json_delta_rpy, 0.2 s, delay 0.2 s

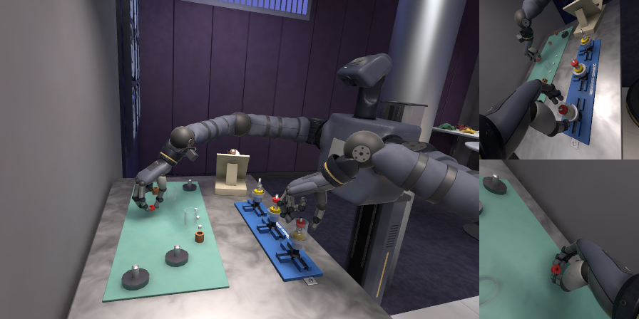R 739 -53 903, 0 0 -100, 96 29 0, 14, tips 15 32 124, 24 60 125, 7 62 125, -10 40 59, -21 40 53. L 416 244 976, 0 0 -100, -61 79 0, 42, tips 15 -18 124, 24 -75 125, 6 -75 125, -10 -42 59, -22 -40 54. Base. Camera 777 749 1281, -35 -90 -27, -94 34 8

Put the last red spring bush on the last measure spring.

{"right": {"position": {"x": -45.1, "y": 3.2, "z": 16.7}, "rotation": {"roll": 0.0, "pitch": 0.0, "yaw": 4.6}, "grip": 0.00, "index": {"index_x": -0.4, "index_y": -1.1, "index_z": 0.6}, "middle": {"middle_x": -0.4, "middle_y": -1.0, "middle_z": 0.1}, "ring": {"ring_x": 0.1, "ring_y": 0.8, "ring_z": -1.5}}, "left": {"position": {"x": 16.8, "y": -18.0, "z": 7.4}, "grip": 0.46, "ring": {"ring_x": 0.0, "ring_y": 0.0, "ring_z": 1.3}}}
